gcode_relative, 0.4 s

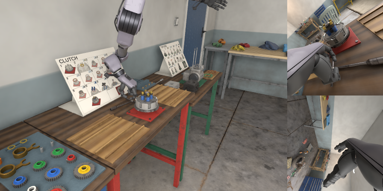R 643 -365 508, -59 -67 -45, 68 -71 17, 96, tips 15 -12 123, 26 105 124, 5 106 125, -16 106 122, -40 102 103. L 141 328 27, 0 0 -100, 42 91 0, 8, tips 16 -30 109, 22 -63 110, 5 -43 74, -11 -40 66, -27 -38 59. Base. Camera -867 360 492, 91 -10 -40, -11 -99 2

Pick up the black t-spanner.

T2 G91 G1 X0.0 Y-0.2 Z-7.3 A0.0 B0.0 C0.0 S8.0
